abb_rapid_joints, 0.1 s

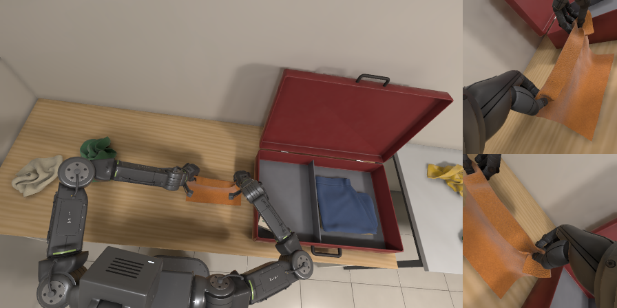R joints 39 65 -38 118 58 -68 28, 507 -274 942, 1 1 -100, 96 27 1, 0, tips 15 37 103, 20 50 106, 3 48 105, -10 42 102, -23 44 92. L joints 107 12 -116 102 61 -47 75, 507 -77 944, 2 -1 -100, -85 53 -2, 0, tips 17 -38 102, 13 -51 106, 3 -47 104, -11 -43 102, -23 -44 92. Torso joints 703. Base. Camera 125 -152 1965, 45 -7 -89, 7 -99 12
T_ROB_R: MoveAbsJ [38.9,65.1,-37.5,118.0,57.5,-68.3,27.9], vmax, fine, tool0;
T_ROB_R: g_MoveTo 0.0;
T_ROB_R: Set_thumb [15.1,37.3,102.6];
T_ROB_R: Set_index [20.5,49.5,105.9];
T_ROB_R: Set_middle [2.8,48.0,104.9];
T_ROB_R: Set_ring [-10.3,42.1,102.1];
T_ROB_R: Set_little [-23.4,43.5,91.8];
T_ROB_L: MoveAbsJ [106.6,12.3,-116.4,102.1,61.1,-47.0,75.2], vmax, fine, tool0;
T_ROB_L: g_MoveTo 0.0;
T_ROB_L: Set_thumb [16.7,-38.4,101.5];
T_ROB_L: Set_index [13.1,-51.4,105.8];
T_ROB_L: Set_middle [3.1,-46.6,104.4];
T_ROB_L: Set_ring [-10.8,-42.7,102.3];
T_ROB_L: Set_little [-23.4,-43.7,92.1];
Set_torso [703.1];
Set_base [0.0,0.0,0.0];

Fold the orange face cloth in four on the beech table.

T_ROB_R: MoveAbsJ [40.4,60.2,-39.7,111.1,55.7,-67.8,24.5], vmax, fine, tool0;
T_ROB_R: Set_thumb [17.0,62.3,87.6];
T_ROB_R: Set_index [16.3,30.0,96.9];
T_ROB_R: Set_middle [3.7,40.0,100.9];
T_ROB_R: Set_ring [-10.0,42.7,102.0];
T_ROB_R: Set_little [-23.4,43.2,91.7];
T_ROB_L: MoveAbsJ [103.0,10.9,-117.2,95.0,63.2,-44.4,70.1], vmax, fine, tool0;
T_ROB_L: Set_thumb [16.9,-60.3,88.7];
T_ROB_L: Set_index [16.8,-30.1,97.0];
T_ROB_L: Set_middle [4.1,-40.2,101.5];
T_ROB_L: Set_ring [-10.8,-43.3,101.7];
T_ROB_L: Set_little [-23.3,-43.7,92.1];
Set_base [0.1,0.0,0.0];
